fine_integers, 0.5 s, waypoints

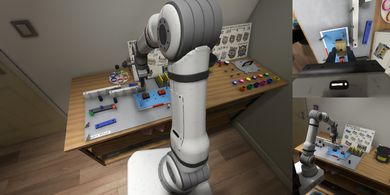R 540 117 162, 0 1 -100, 99 14 0, 33. Base. Camera 0 142 678, 63 -6 -77, -10 -99 0
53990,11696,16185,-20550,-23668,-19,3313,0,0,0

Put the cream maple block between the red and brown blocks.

54301,3959,9150,-19803,-24342,-81,2655,8,0,4
